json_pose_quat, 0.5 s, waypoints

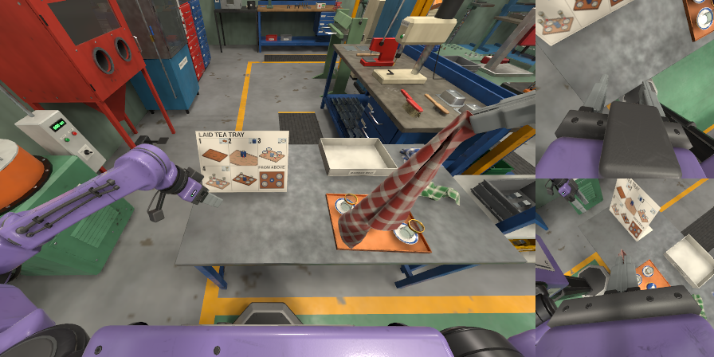R 361 -315 1398, 42 56 -71, 86 -49 13, 2. L 430 174 1094, 26 -36 -90, -63 -77 12, 57. Base. Head 0 50. Camera 127 0 1542, 64 0 -77, 0 -100 0
{"right": {"position": [0.361, -0.315, 1.398], "rotation": [0.139, -0.786, -0.487, -0.355], "gripper": 0.002}, "left": {"position": [0.430, 0.174, 1.094], "rotation": [0.131, 0.921, -0.315, 0.187], "gripper": 0.057}, "base": [0.000, 0.000, 0.000], "head": [0.002, 0.872]}

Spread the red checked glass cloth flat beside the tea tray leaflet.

{"right": {"position": [0.388, -0.229, 1.392], "rotation": [0.145, -0.778, -0.496, -0.357]}, "left": {"position": [0.445, 0.165, 1.076], "rotation": [0.191, 0.820, -0.462, 0.280]}, "base": [0.000, 0.000, 0.001]}
